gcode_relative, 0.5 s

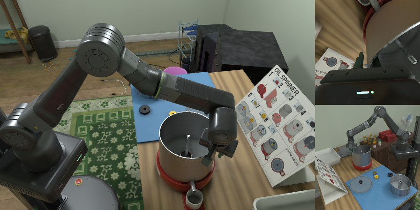R 693 162 988, 3 30 -95, -98 18 2, 24. Base. Camera 649 -356 1688, -22 68 -70, 95 31 -1

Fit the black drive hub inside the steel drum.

G91 G1 X-4.6 Y3.2 Z81.0 A0.3 B-1.1 C1.0 S23.6
